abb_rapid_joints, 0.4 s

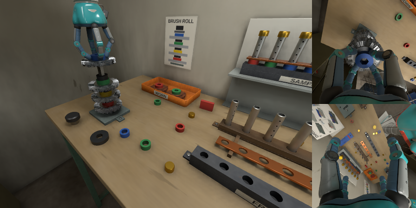R joints 131 73 -83 91 132 -115 -36, 354 -270 559, 0 0 -100, 0 100 0, 126, tips 0 -73 123, 72 0 123, 0 72 123, -72 0 123. L joints 93 81 -100 99 -74 73 5, 455 401 216, -1 -1 -100, 89 -46 0, 35, tips 0 25 123, 30 0 123, 0 -24 122, -25 0 123. Torso joints 538. Base. Head 28 31. Camera 156 42 305, 75 40 -52, 47 -88 0
T_ROB_R: MoveAbsJ [131.1,72.7,-83.5,91.3,131.8,-114.6,-36.1], vmax, fine, tool0;
T_ROB_R: g_MoveTo 126.1;
T_ROB_R: Set_thumb [0.0,-72.6,123.2];
T_ROB_R: Set_index [72.4,0.0,123.3];
T_ROB_R: Set_middle [0.0,72.4,123.3];
T_ROB_R: Set_ring [-72.4,0.0,123.3];
T_ROB_L: MoveAbsJ [93.5,80.6,-100.3,99.3,-74.3,72.8,5.0], vmax, fine, tool0;
T_ROB_L: g_MoveTo 35.3;
T_ROB_L: Set_thumb [0.0,24.5,122.9];
T_ROB_L: Set_index [30.1,0.0,123.5];
T_ROB_L: Set_middle [0.0,-24.2,122.5];
T_ROB_L: Set_ring [-25.1,0.0,122.6];
Set_torso [538.0];
Set_base [0.0,0.0,0.0];
Set_head [27.8,31.5];

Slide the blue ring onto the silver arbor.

T_ROB_R: MoveAbsJ [131.1,72.8,-83.5,91.4,131.8,-114.6,-36.1], vmax, fine, tool0;
T_ROB_R: Set_ring [-72.3,0.0,123.3];
T_ROB_L: MoveAbsJ [90.0,79.1,-101.0,99.1,-76.4,68.9,5.7], vmax, fine, tool0;
T_ROB_L: g_MoveTo 20.7;
T_ROB_L: Set_thumb [0.0,9.3,116.4];
T_ROB_L: Set_index [5.1,1.0,112.5];
T_ROB_L: Set_middle [3.0,-4.2,113.5];
T_ROB_L: Set_ring [-5.1,1.0,113.6];
Set_head [27.7,31.5];
